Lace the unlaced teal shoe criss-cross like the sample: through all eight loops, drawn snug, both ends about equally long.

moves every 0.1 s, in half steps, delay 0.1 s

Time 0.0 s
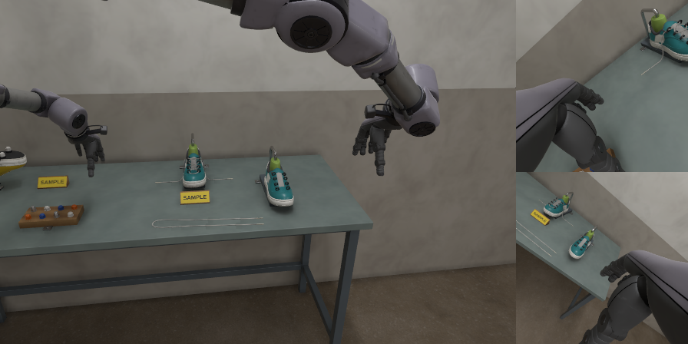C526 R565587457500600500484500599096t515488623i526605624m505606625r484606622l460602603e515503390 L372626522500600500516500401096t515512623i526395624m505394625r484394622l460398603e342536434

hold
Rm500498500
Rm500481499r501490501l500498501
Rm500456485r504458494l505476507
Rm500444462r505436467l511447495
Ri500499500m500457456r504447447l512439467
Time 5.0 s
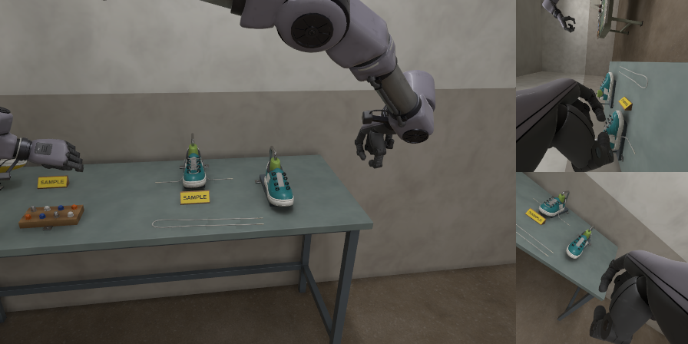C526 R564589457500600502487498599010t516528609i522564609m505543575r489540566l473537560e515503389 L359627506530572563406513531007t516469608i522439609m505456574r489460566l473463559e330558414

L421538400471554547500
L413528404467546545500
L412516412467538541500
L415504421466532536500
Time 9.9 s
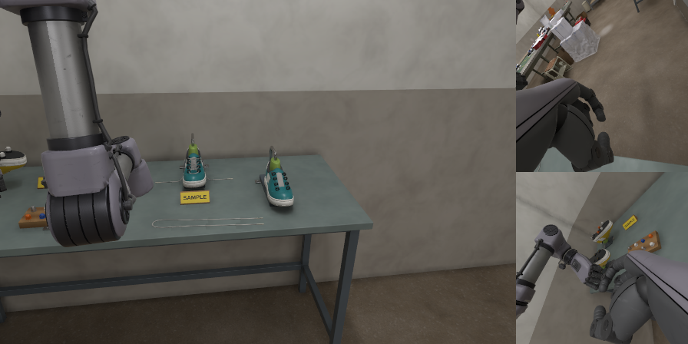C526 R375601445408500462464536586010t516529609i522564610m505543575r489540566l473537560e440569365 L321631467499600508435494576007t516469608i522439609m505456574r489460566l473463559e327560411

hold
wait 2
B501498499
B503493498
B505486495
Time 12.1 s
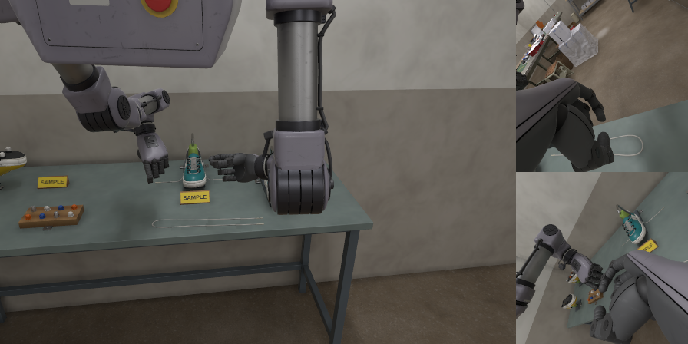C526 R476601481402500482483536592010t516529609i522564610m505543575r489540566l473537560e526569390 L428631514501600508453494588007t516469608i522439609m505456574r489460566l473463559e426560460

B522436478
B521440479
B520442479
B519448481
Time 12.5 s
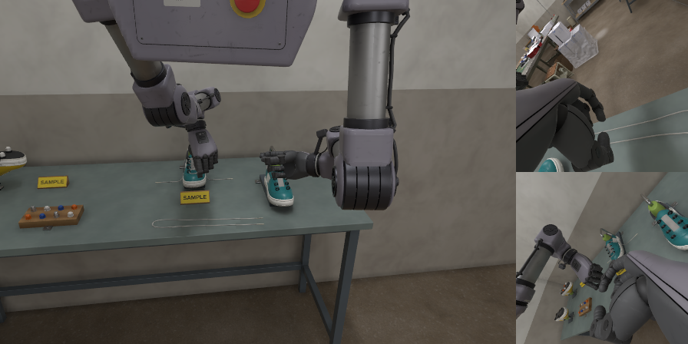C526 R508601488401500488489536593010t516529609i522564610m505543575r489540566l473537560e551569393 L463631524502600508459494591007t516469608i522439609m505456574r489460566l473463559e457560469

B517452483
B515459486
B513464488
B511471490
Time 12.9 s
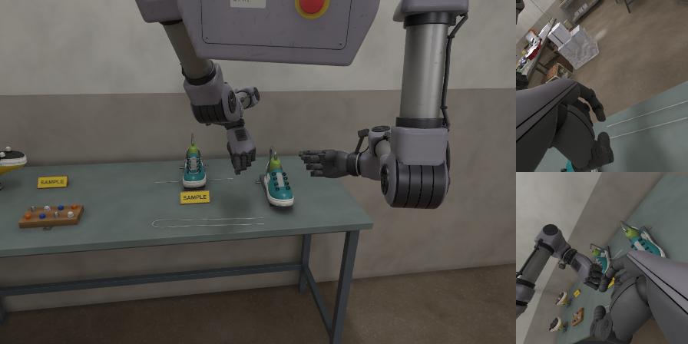C526 R533602491400500493494536593010t516529609i522564610m505543575r489540566l473537560e570569395 L488631529502600508463494593007t516469608i522439609m505456574r489460566l473463559e478560475

B508477492
B506484494
B504491496
hold
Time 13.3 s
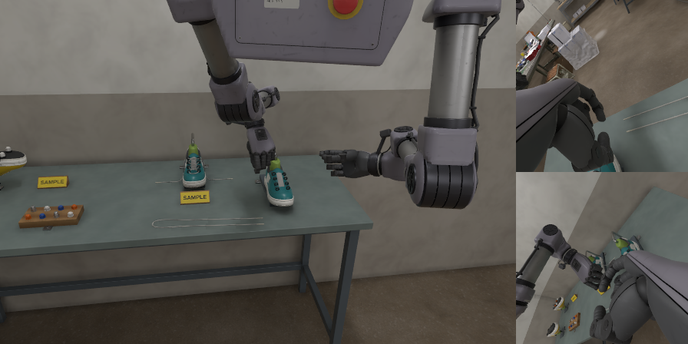C526 R544601493400500495496536593010t516529609i522564610m505543575r489540566l473537560e577569395 L501631532502600508465494594007t516469608i522439609m505456574r489460566l473463559e487560477

hold
hold
hold
hold
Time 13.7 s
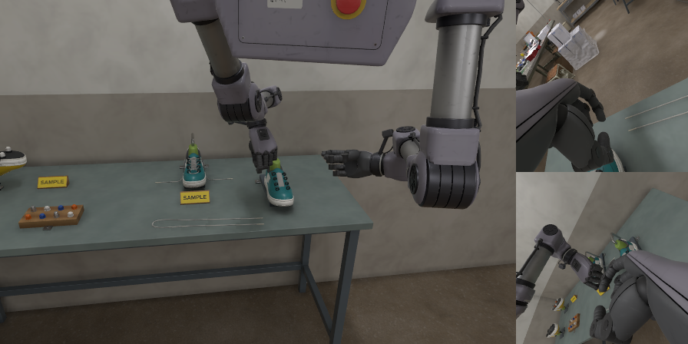C526 R544601493400500496496536593010t516529609i522564610m505543575r489540566l473537560e577569395 L501631532502600508465494594007t516469608i522439609m505456574r489460566l473463559e487560477

R500502500 L500502500
R500510500e500510500 L500510500e500510500
R500524500e500524500 L500524500e500524500
R500536500e500538500 L500538500e500538500
R500548500e499544502 L500548500e499542502
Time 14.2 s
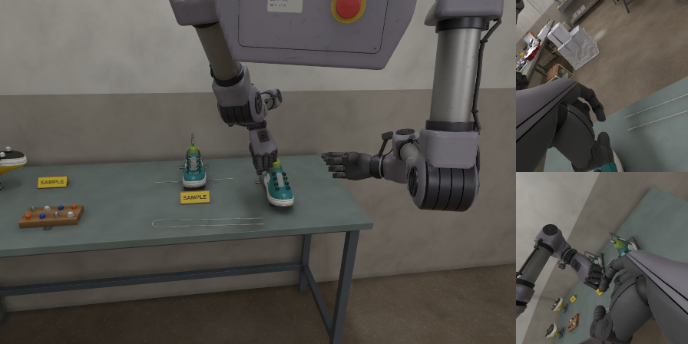C526 R544605493400500496496536593010t516529609i522564610m505543575r489540566l473537560e577573395 L501635532502600508465494594007t516469608i522439609m505456574r489460566l473463559e487564478

R500554500e500544504 L500554500e499542504
R500548500e501542503 L500548500e499540502
R500542500e500542500 L500540500e500542500
R500540500e500542500 L500540500e501544498
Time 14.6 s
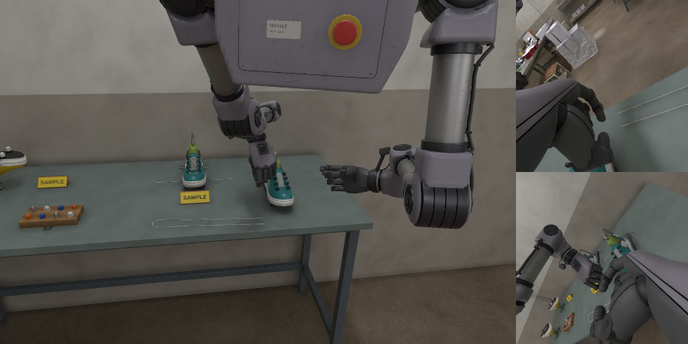C526 R544616493400500495496536593010t516529609i522564610m505543575r489540566l473537560e577582396 L501645532502600508465494594007t516469608i522439609m505456574r489460566l473463559e487573478

R500540500e501542498 L500540500e500542500
R500540500e501542498 L500540500e500542500
R500544500e500542500 L500542500e500542500
R500542500e500540500 L500542500e500540500
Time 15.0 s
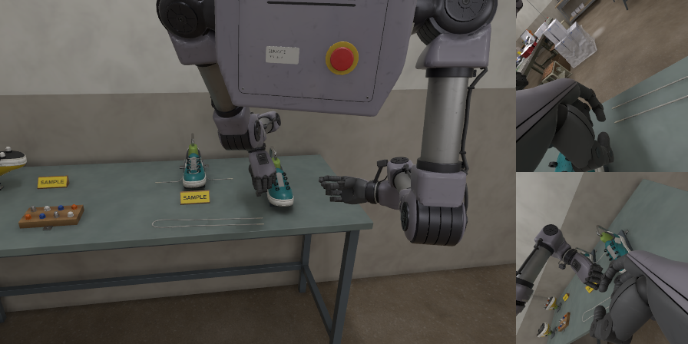C526 R544625493400500496496536593010t516529609i522564610m505543575r489540566l473537560e577591396 L501654532502600508465494594007t516469608i522439609m505456574r489460566l473463559e487582478

R500538500e500540500 L500540500e500540500
R500538500e501540498 L500538500e500540500
R500538500e499542497 L500536500e501542498
R501526498e500538496 L500526500e501542496
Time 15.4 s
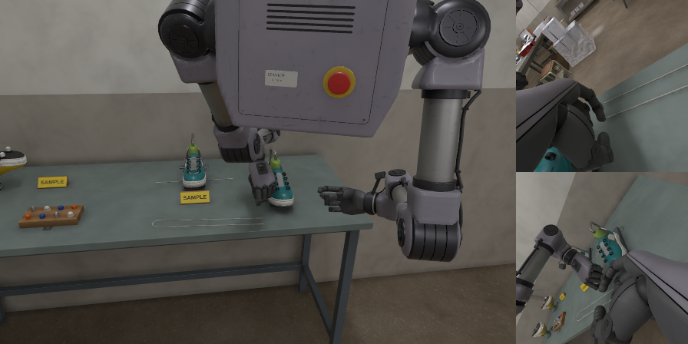C526 R544633493400500496496536593010t516529609i522564610m505543575r489540566l473537560e577600396 L500663532502600508465494594007t516469608i522439609m505456574r489460566l473463559e487591478

R500512500 Le501526496
hold
hold
hold
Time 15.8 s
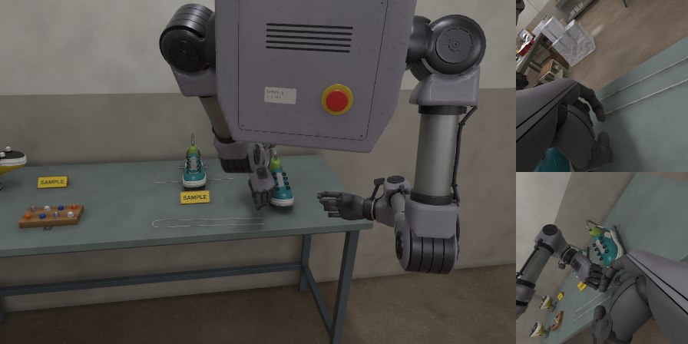C526 R544636493400500496496536593010t516529609i522564610m505543575r489540566l473537560e577603395 L501665532502600508465494594007t516469608i522439609m505456574r489460566l473463559e487594477

hold
L495508479495498502500t500498500i500501500
L493516458490496503500t500497499i500502499r500500499
L494526450488496502500t500499500i500501500
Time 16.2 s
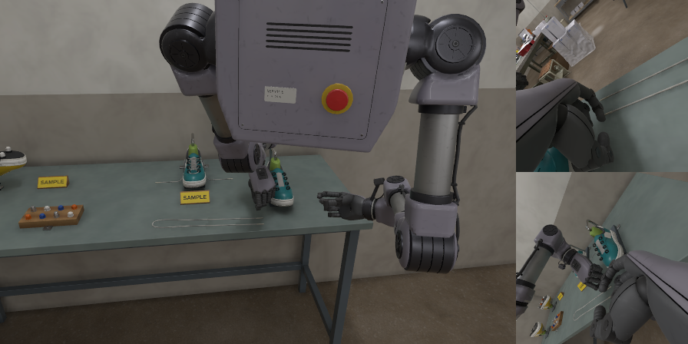C526 R544636493400500496496536593010t516529609i522564610m505543575r489540566l473537560e577603395 L500666529501600505464495593006t516469608i522439609m505456574r489460566l473463559e487596475

L496530462491498501500
L497526480
L498520493
L500514500
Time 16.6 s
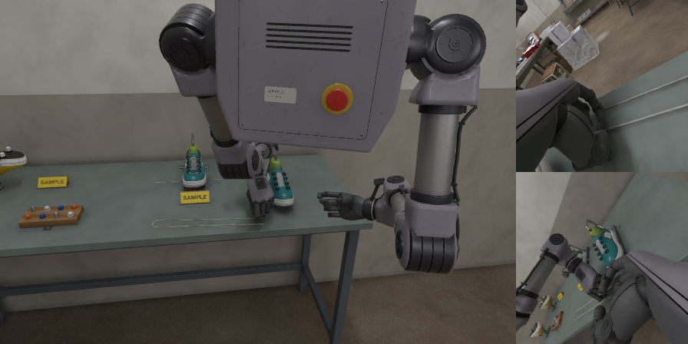C526 R544636493400500496496536593010t516529609i522564610m505543575r489540566l473537560e577603395 L499672522500600500463500593005t516468608i522440609m505456574r489460566l473463559e486597473

L499510502r500500501
hold
Lt499501501
Lt499500500i500501500
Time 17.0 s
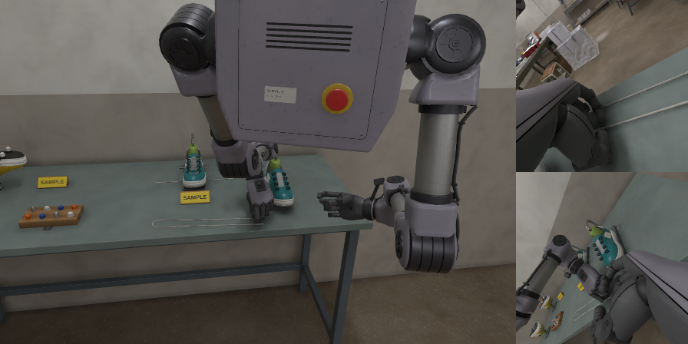C526 R544636493400500496496536593010t516529609i522564610m505543575r489540566l473537560e577603395 L499673522500600500463500593004t516467607i522440609m505456574r489460566l473463559e486596474

Lt500497499i500503499m500500497r500500497l500500498
Lt500496499i500504499
Lm500500497r500500497l500500497
Li500502500m500500497r500500497
Lt500498500i500502500m500500497r500500497l500500498
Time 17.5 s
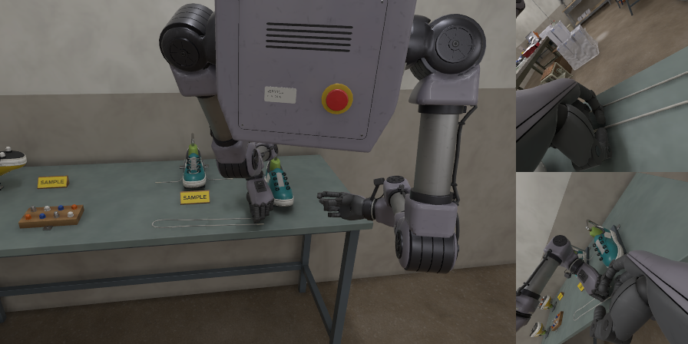C526 R544636493400500496496536593010t516529609i522564610m505543575r489540566l473537560e577603395 L499673522500600500463500593000t516464606i522444607m505456571r489460563l473463556e486596474

Lm500500497l500500498
Lm500500497r500500497l500500498
Lt500498500i500501500m500500497l500499498
Lm500500497r500499497l500499498
Li500501501m500500497
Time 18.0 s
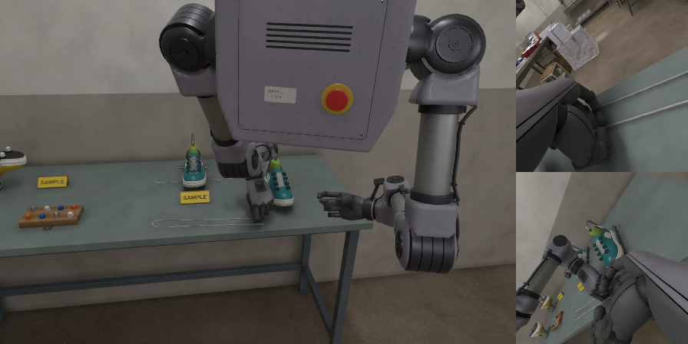C526 R544636493400500496496536593010t516529609i522564610m505543575r489540566l473537560e577603395 L499673522500600500463500593000t516462606i522445607m505456566r489460559l473462554e486596474

Lm500499498l500499499
Li500501501r500499499
Lt500499500i500501500l500499499
hold
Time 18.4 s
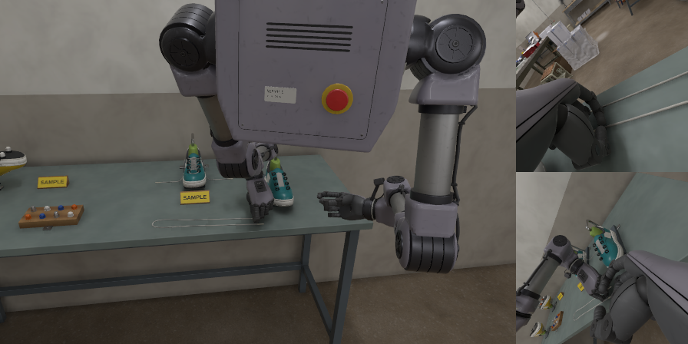C526 R544636493400500496496536593010t516529609i522564610m505543575r489540566l473537560e577603395 L499673522500600500463500593000t516461606i522446607m505455564r488458557l473461552e486596474

Li500501500
Lt500499501
hold
hold
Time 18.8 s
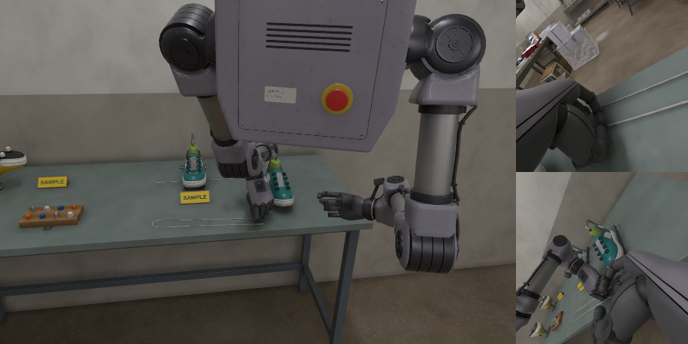C526 R544636493400500496496536593010t516529609i522564610m505543575r489540566l473537560e577603395 L499673522500600500463500593000t516460606i521447607m505455564r488458557l472461552e486596474

Lt500499500i500501500
Lt500498500i500502500
Lt501496499i500504499
L503500499m500500499r500499499
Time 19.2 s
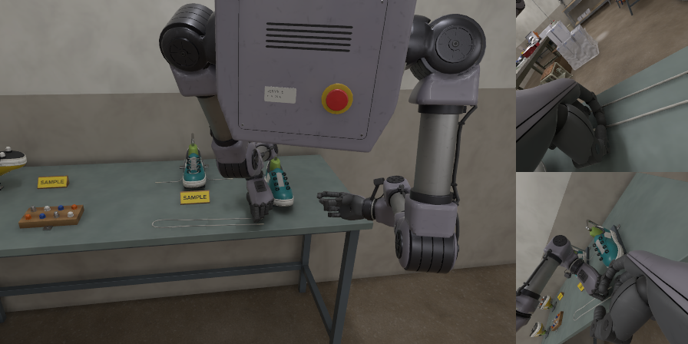C526 R544636493400500496496536593010t516529609i522564610m505543575r489540566l473537560e577603395 L499673522500600500463500593000t516459606i521448607m505455564r488458557l472461552e486596474

Lt501495498i500504498l500499499
L501502498i499505498
hold
hold
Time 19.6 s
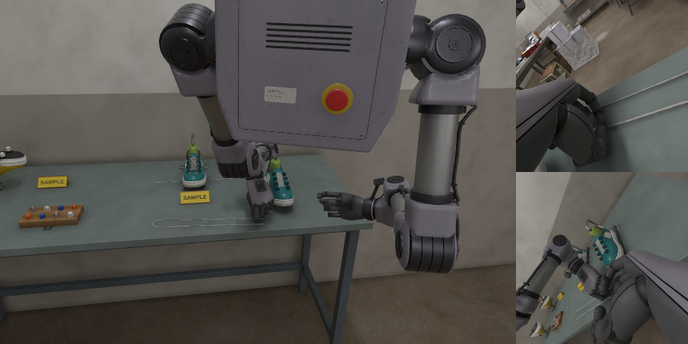C526 R544636493400500496496536593010t516529609i522564610m505543575r489540566l473537560e577603395 L499673522500600500463500593000t516459607i521448608m505455563r488457556l472460551e486596473

Lt500494498
hold
hold
hold
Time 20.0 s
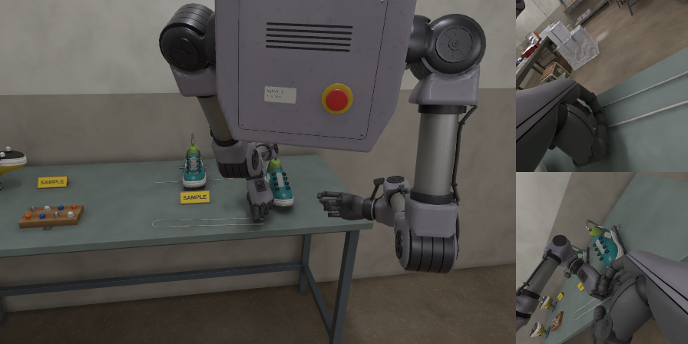C526 R544636493400500496496536593010t516529609i522564610m505543575r489540566l473537560e577603395 L499673522500600500463500593000t516459607i521448608m505455563r488457556l472460551e486596473

L500496500
L500488500t500495498i500504498
L500478500
L503474499500496500500t500496498
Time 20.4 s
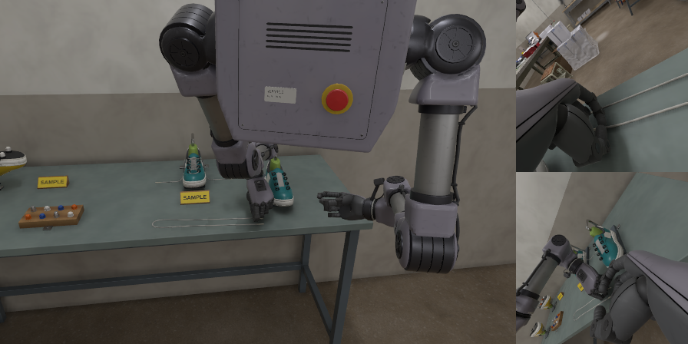C526 R544636493400500496496536593010t516529609i522564610m505543575r489540566l473537560e577603395 L499671522500600500463500593000t516459608i521448609m505455563r488457556l472460551e486597472

L516480493503478493500i500504498
L531488486507460483500
L538492480506452479500i500503498
L540492481503452475500
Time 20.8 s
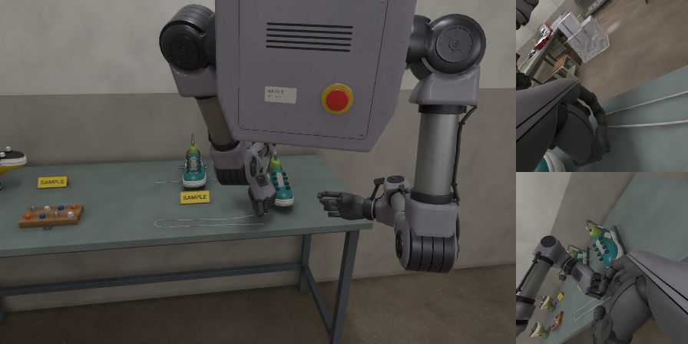C526 R544636493400500495496536593010t516529609i522564610m505543575r489540566l473537560e577603395 L504667520507600504446500584000t516459608i521448609m505455563r488457556l472460551e483601463

L541486482499450474500t500497498l500500501
L541480484498450473500m500500501r500500501
L541474482494450472500i500503499
L540470481492452471500
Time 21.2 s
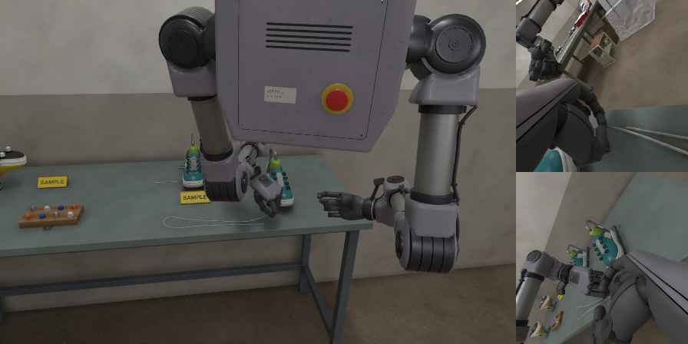C526 R544636493400500495496536593010t516529609i522564610m505543575r489540566l473537560e577603395 L513664517523597509421513560000t516459608i521448609m505455563r488457556l472460551e478604451

L537464482488454470500l500501500
L534460483486456469500r500501500
L533456483485458468500
L531452482483460467500
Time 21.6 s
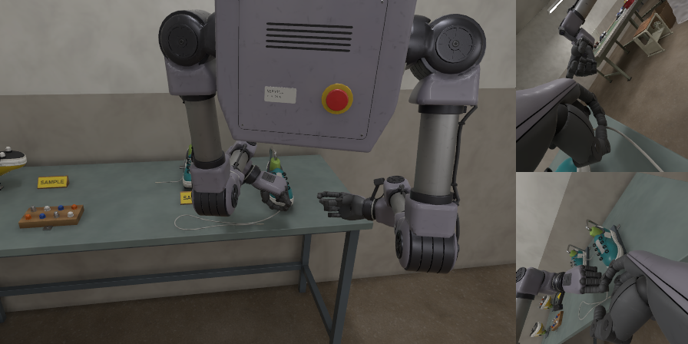C526 R544636493400500495496536593010t516529609i522564610m505543575r489540566l473537560e577603395 L522655513540591511411535529000t516459608i521448609m505455564r488457557l472460552e473606438

L529448481482460465500
L525444480478462463500
L521442480476464463500
L518440481476468463500
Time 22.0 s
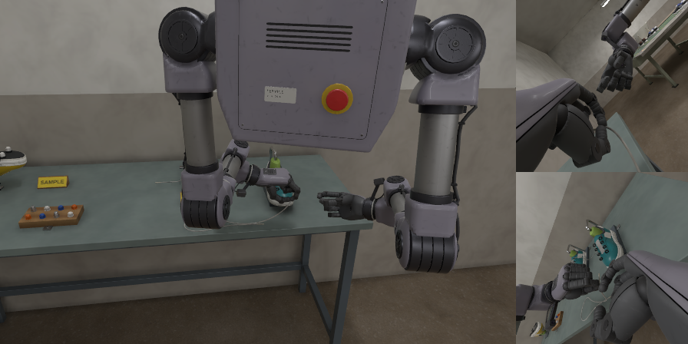C526 R544636493400500495496536593010t516529609i522564610m505543575r489540566l473537560e577603395 L528643509558581512419559497000t516459608i521448609m505455564r488458557l472460552e470605426

L517440479475470460500
L513440477473472459500
L510442476473474459500
L509448478475478460500
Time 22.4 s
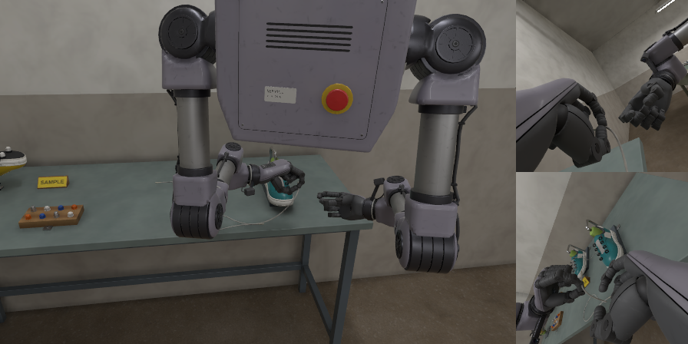C526 R544636493400500495496536593010t516529609i522564610m505543575r489540566l473537560e577603395 L532630505576564513442575468000t516459608i521448609m505455564r488458557l472460552e467602414

L507468483484486474500
L502490494494494489500
hold
hold
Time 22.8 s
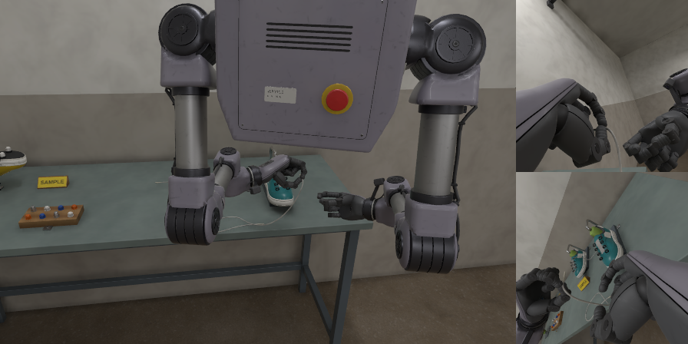C526 R544636493400500495496536593010t516529609i522564610m505543575r489540566l473537560e577603395 L533624502584553514457579456000t516459608i521448609m505455564r488458557l472460552e467601410

hold
L501500498
hold
hold
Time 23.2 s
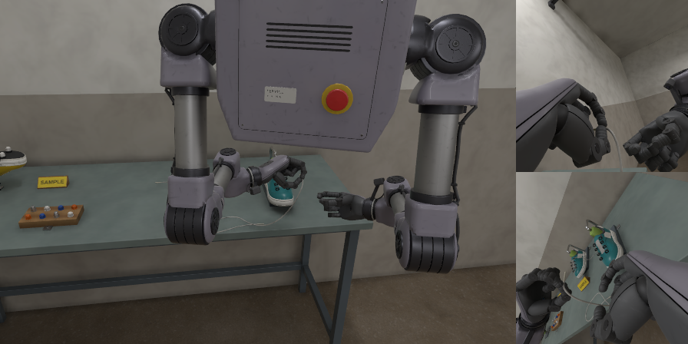C526 R544636493400500496496536593010t516529609i522564610m505543575r489540566l473537560e577603395 L533624502584553514457579456000t516459608i521448609m505455564r488458557l472460552e467601410

hold
B502499504
B509494516
B518488533
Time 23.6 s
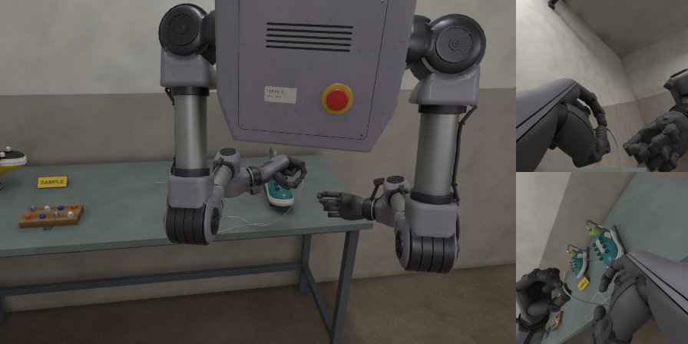C526 R543636493400500495495536593010t516529609i522564610m505543575r489540566l473537560e579603397 L533624502584553515458579456000t516459608i521448609m505455564r488458557l472460552e468601410

B527482549
B533479560
B537477566
B538476567
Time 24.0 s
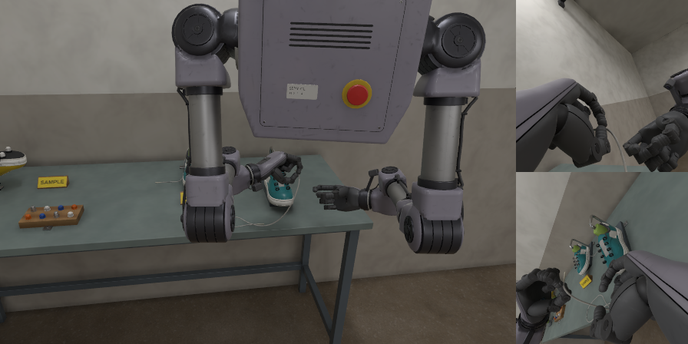C526 R541636507402500480481536591010t516529609i522564610m505543575r489540566l473537560e592603419 L530624514581553527465579450000t516459608i521448609m505455564r488458557l472460552e481601413

B535478562
B529481553
B521487538
B511492522
